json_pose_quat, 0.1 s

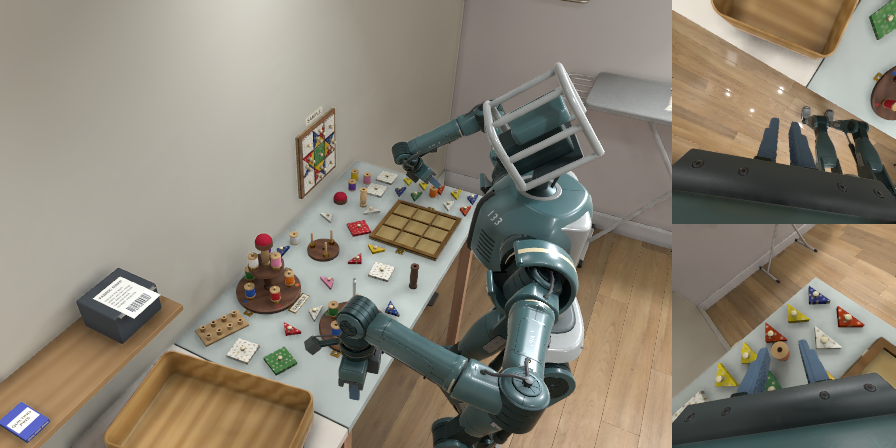R 240 -608 76, -54 -41 -74, -61 79 0, 41. L 390 429 246, 0 0 -100, -9 -100 0, 15. Base. Camera 315 1167 1241, 12 -78 -61, -99 -14 -1
{"right": {"position": [0.240, -0.608, 0.076], "rotation": [0.342, 0.299, -0.883, 0.115], "gripper": 0.041}, "left": {"position": [0.390, 0.429, 0.246], "rotation": [0.000, -0.999, 0.044, -0.001], "gripper": 0.015}, "base": [0.000, 0.000, 0.000]}

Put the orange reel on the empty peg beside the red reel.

{"right": {"position": [0.235, -0.626, 0.066], "rotation": [0.344, 0.274, -0.892, 0.107]}}
